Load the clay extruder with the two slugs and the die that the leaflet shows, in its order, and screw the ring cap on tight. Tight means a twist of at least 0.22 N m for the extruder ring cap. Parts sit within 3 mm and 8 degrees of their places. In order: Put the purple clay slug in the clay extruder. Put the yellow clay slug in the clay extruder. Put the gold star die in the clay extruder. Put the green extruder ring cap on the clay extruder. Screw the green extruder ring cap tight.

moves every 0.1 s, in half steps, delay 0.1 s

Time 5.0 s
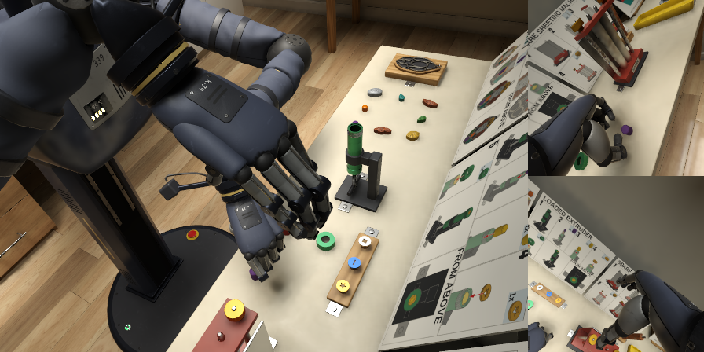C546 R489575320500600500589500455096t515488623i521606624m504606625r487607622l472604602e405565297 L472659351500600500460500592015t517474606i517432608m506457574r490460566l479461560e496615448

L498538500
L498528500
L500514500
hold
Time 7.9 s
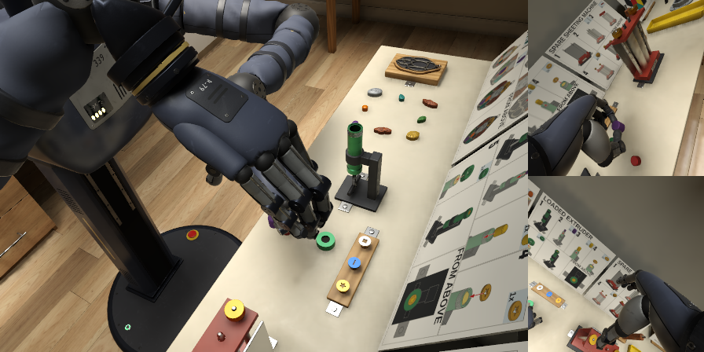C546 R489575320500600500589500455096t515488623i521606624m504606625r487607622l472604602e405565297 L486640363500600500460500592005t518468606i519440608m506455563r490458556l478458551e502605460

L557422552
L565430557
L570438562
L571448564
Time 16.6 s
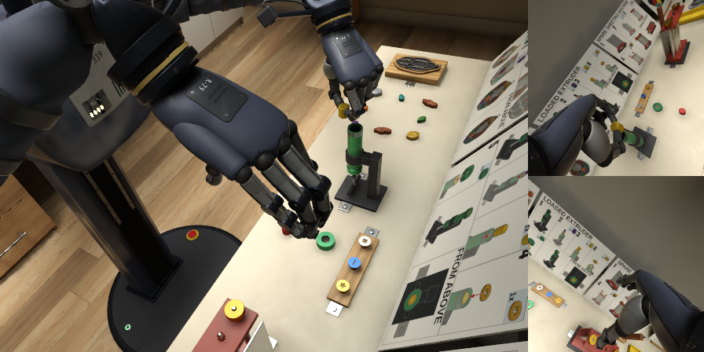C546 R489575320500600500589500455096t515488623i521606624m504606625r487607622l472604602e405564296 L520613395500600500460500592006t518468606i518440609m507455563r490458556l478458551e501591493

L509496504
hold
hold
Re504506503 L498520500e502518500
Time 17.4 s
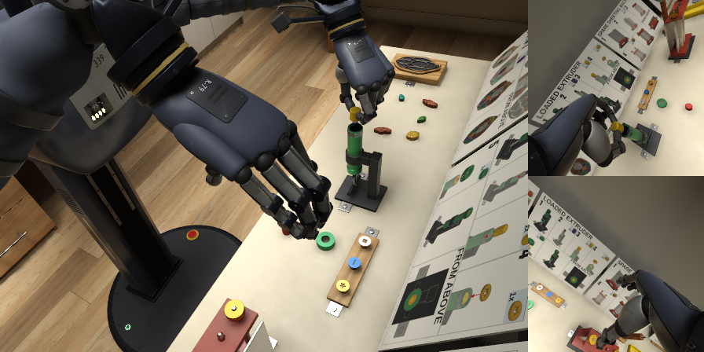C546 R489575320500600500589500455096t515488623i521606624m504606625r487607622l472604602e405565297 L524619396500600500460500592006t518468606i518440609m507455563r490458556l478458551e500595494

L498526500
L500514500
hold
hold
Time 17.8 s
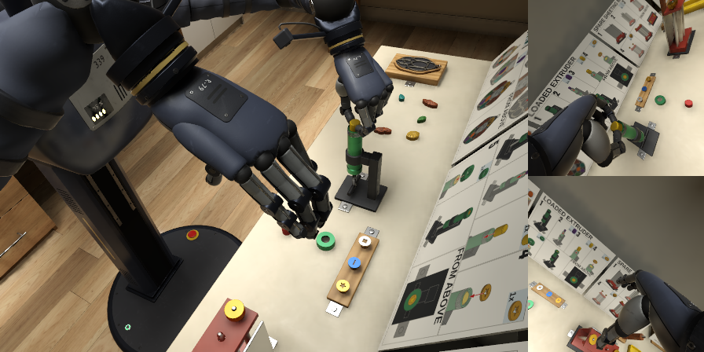C546 R489575320500600500589500455096t515488623i521606624m504606625r487607622l472604602e405566297 L523625396500600500460500592006t518468606i518440609m507455563r490458556l478458551e500597495

Lt500496498i501507496r500499500
Lt500499499i500503499
Lt500501500i500499500r500501500
Lt500503501i500498500r500501500
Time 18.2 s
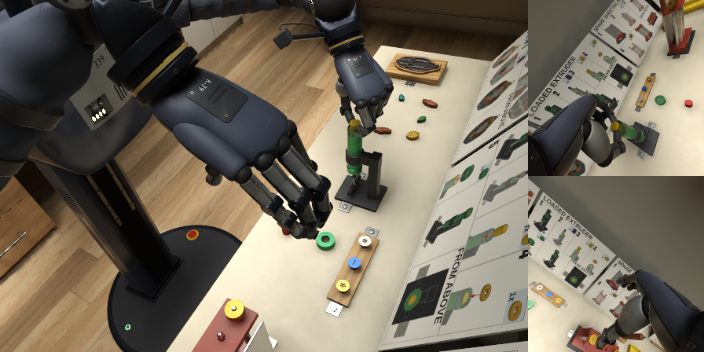C546 R489575320500600500589500455096t515488623i521606624m504606625r487607622l472604602e405566297 L523624396500600500460500592006t518468607i518440609m507455563r490457556l478458551e500597495

Lt500504502i500497500
Lt500505501i500496500
Lt499507499i499491499m500501505r500500503l500502504
Li499493499m500502507r500501504l500501503
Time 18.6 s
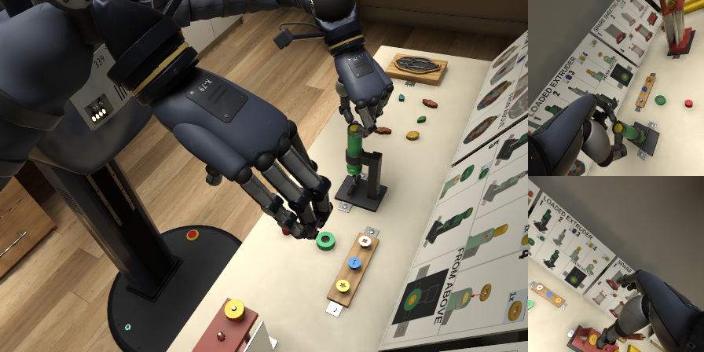C546 R489575320500600500589500455096t515488623i521606624m504606625r487607622l472604602e405566297 L523624396500600500460500592013t518474608i518435609m507456563r490458556l478458551e500597495

Lt499502499m500501509r500501507l501502506
Lm500500506
Lt500499500m500499504r500500504l500500503
Ll500500502
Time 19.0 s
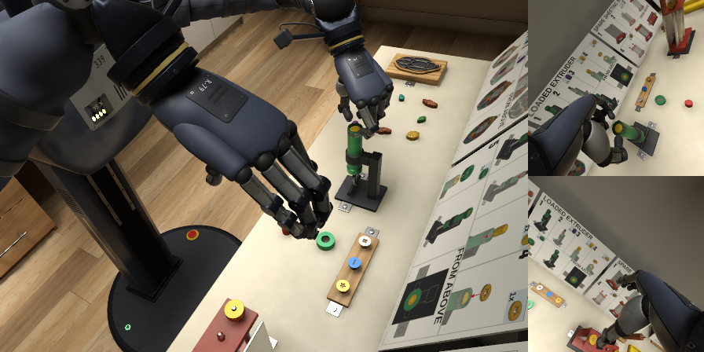C546 R489575320500600500589500455096t515488623i521606624m504606625r487607622l472604602e405566297 L523625396500600500460500592019t517477607i517429608m507457572r491460564l479461557e500597495

L498496498r499500502l500500502
L496482489m500500501
L495468475
L488476445
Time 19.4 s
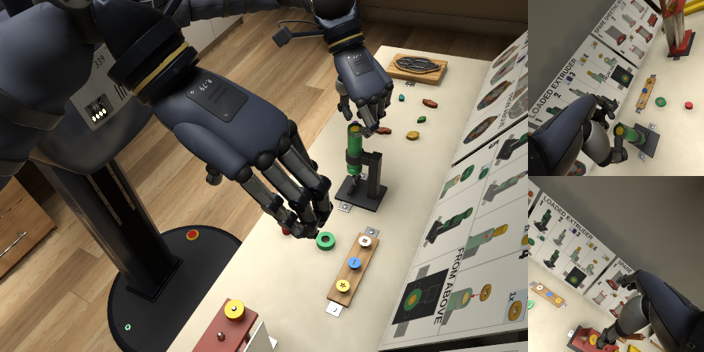C546 R489575320500600500589500455096t515488623i521606624m504606625r487607622l472604602e405566297 L523622395500600500460500592019t517477607i517429608m507457574r490459566l478461559e500597493

L481490417
L477506404
L478514402
L479528406
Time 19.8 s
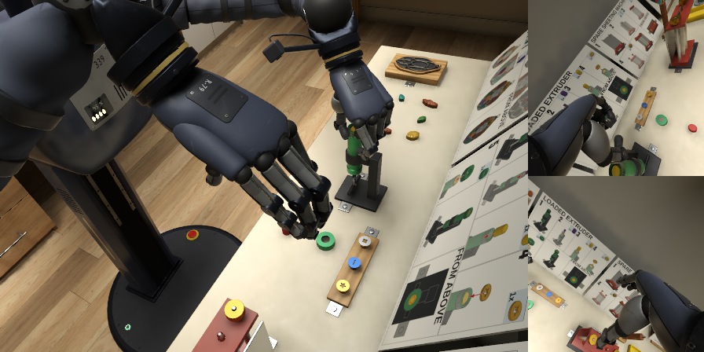C546 R489575320500600500589500455096t515488623i521606624m504606625r487607622l472604602e405566297 L519621377500600500460499592019t517477607i517429608m506457574r490459566l478461559e503596479

L480542413e498510426
L480560421
L483570428
L484578434
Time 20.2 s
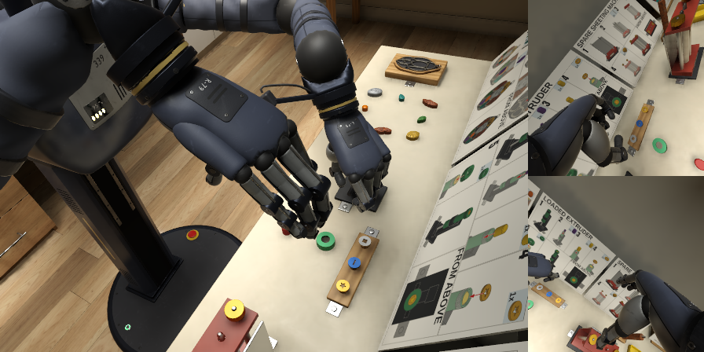C546 R489575320500600500589500455096t515488623i521606624m504606625r487607622l472604602e405565297 L515631359500600501460499592019t517477607i517429608m506457574r490459566l478461559e503598462

L486578436
L487572441
L488564447
L490552457
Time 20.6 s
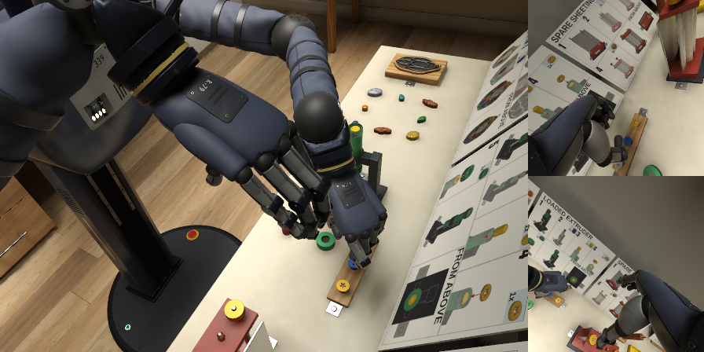C546 R489575320500600500589500455096t515488623i521606624m504606625r487607622l472604602e405565297 L512647346500600501460499592019t517477607i517429608m506457574r490459566l478461559e499605449

L492542468
L495524483
hold
hold
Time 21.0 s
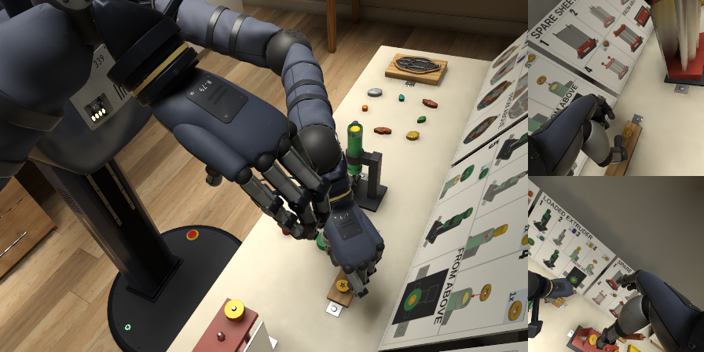C546 R489575320500600500589500455096t515488623i521606624m504606625r487607622l472604602e405565297 L510654340500600500460500592019t517477607i517429608m506457574r490459566l478461559e496610442

hold
hold
L500516502
L501532504
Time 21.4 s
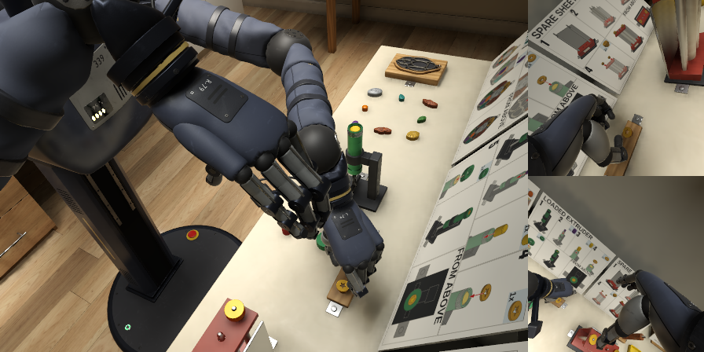C546 R489575320500600500589500455096t515488623i521606624m504606625r487607622l472604602e405566297 L510654340500600500460500592019t517477607i517429608m506457574r490459566l478461559e496610442

L501540504
L502536502e496512501
L498532500e496508499
L498522500
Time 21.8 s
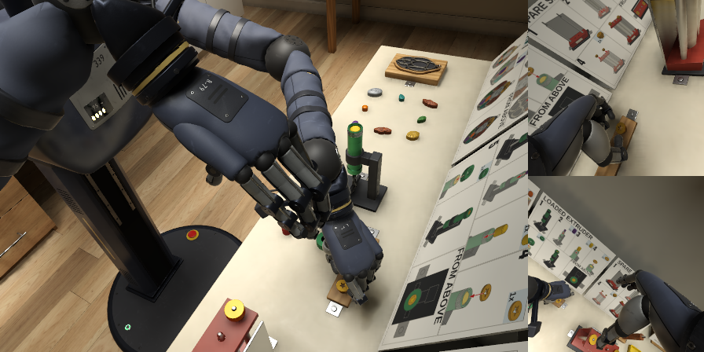C546 R489575320500600500589500455096t515488623i521606624m504606625r487607622l472604602e405565297 L511662340500600500460500592019t517477607i517429608m506457574r490459566l478461559e495613443

hold
hold
L500500500t501496500i500504500
Lt501495500i500505500
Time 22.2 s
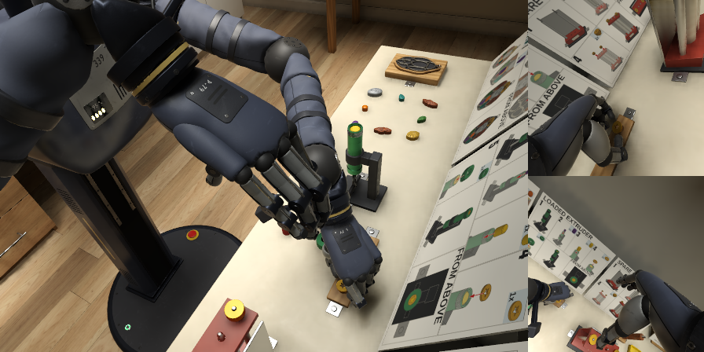C546 R489575320500600500589500455096t515488623i521606624m504606625r487607622l472604602e405565297 L510664340500600500460500592018t517477607i517430608m506457574r490459566l478461559e495614443

L500500500i500505500
Li501505500
Lt500499500i501505500
Lt500498500i501505500
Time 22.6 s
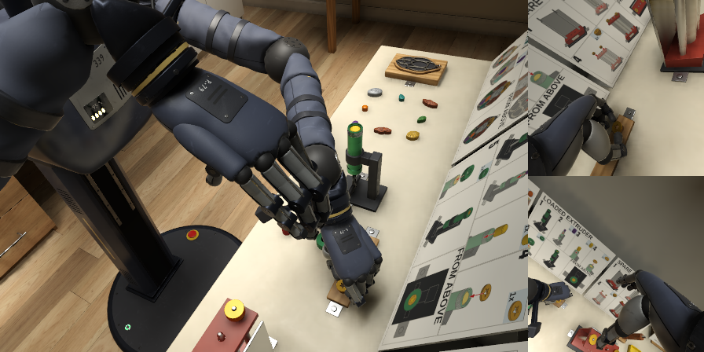C546 R489575320500600500589500455096t515488623i521606624m504606625r487607622l472604602e405565297 L510664340500600500460500592010t518472607i518436608m507457574r490459566l478461559e495614443

Lt500497500i500505500
Lt500499500i500501500
Lt500498498i500502498m500500499r500500499
Lt500497497i501504497m500500497r500500497l501500497
Lt500497498
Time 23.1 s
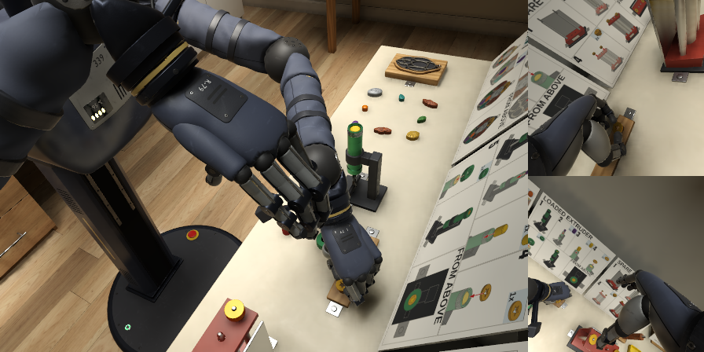C546 R489575320500600500589500455096t515488623i521606624m504606625r487607622l472604602e405565297 L510664340500600500460500592008t518471607i518439608m507457574r490459566l478461559e495614443

Lt500496498i501506498m500500497r500500497
Lm500500497r500500497l501500498
Lt500496498m500500497l501499498
Lm500500497r500500497l500500498
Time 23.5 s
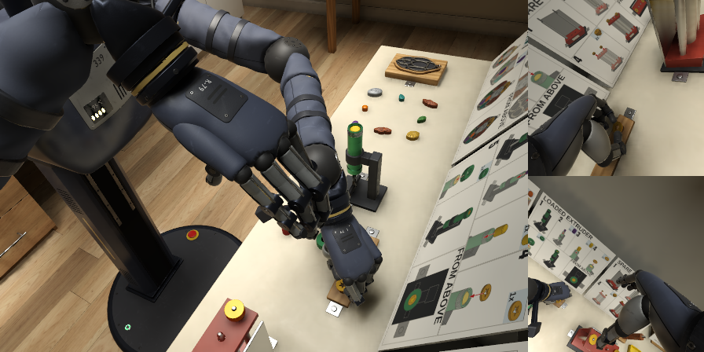C546 R489575320500600500589500455096t515488623i521606624m504606625r487607622l472604602e405565297 L510664340500600500460500592008t518470607i518438608m507456570r490460562l479461556e495614443

L500496500m500500497l500500498
L501476504m500500497r500499497l500500498
L504452513
L508430534m500500497r500499498l500499498
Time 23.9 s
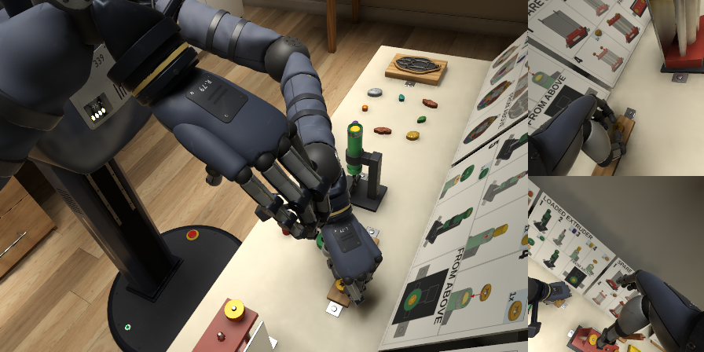C546 R489575320500600500589500455096t515488623i521606624m504606625r487607622l472604602e405565297 L511662341500600500460500592008t518470607i518438608m507456566r490460559l479460553e495613443

L512420555
L516416568
L517416572m500499499r500499499l500499499e524458566
L518418575
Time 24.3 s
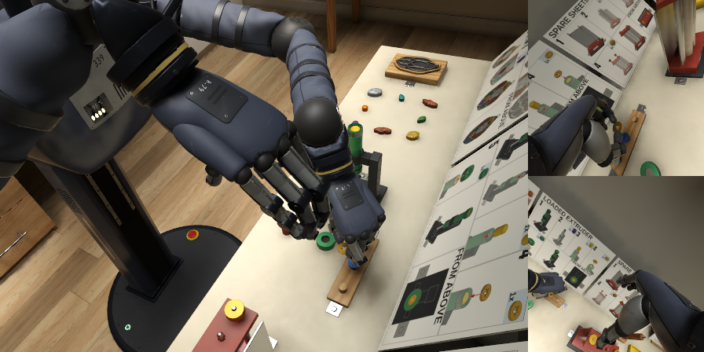C546 R489575320500600500589500455096t515488623i521606624m504606625r487607622l472604602e405565297 L513646351501600500460500592007t518470607i518438608m507456563r490459557l478459551e500607453

L516418574
L516418574
L516418574
L518424579
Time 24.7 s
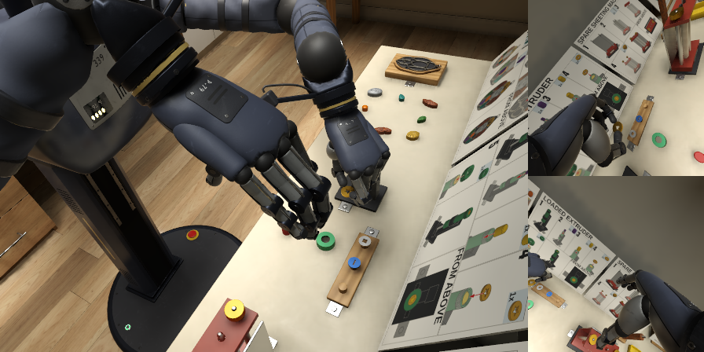C546 R489575320500600500589500455096t515488623i521606624m504606625r487607622l472604602e405565297 L517629366501600500460501592008t518470607i518438608m507455563r490458556l478458551e503599467

L521434583
L522454588e494478572
L520472587e490486575
L516490574e488494565
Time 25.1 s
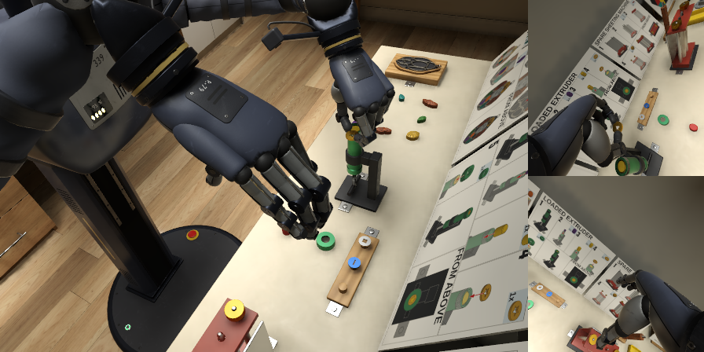C546 R489575320500600500589500455096t515488623i521606624m504606625r487607622l472604602e405565297 L521615384501600500460501592008t518470607i518438608m507455563r490458556l478458551e503593482

L512500555
L507504530
hold
hold
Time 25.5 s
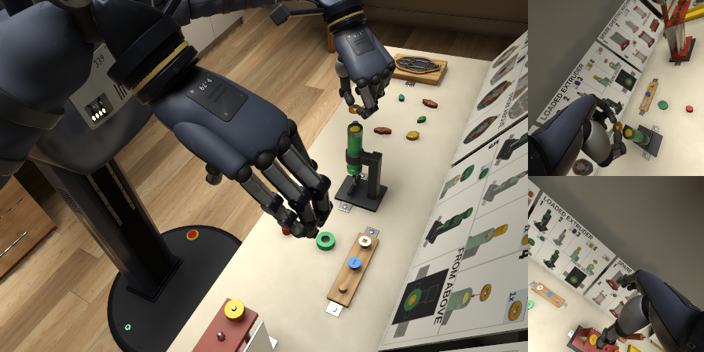C546 R489575320500600500589500455096t515488623i521606624m504606625r487607622l472604602e405566297 L524614396500600500460500592008t518470607i518438608m507455563r490458556l478458551e501593493

L500500500
L500502502
L500518502
L500534500
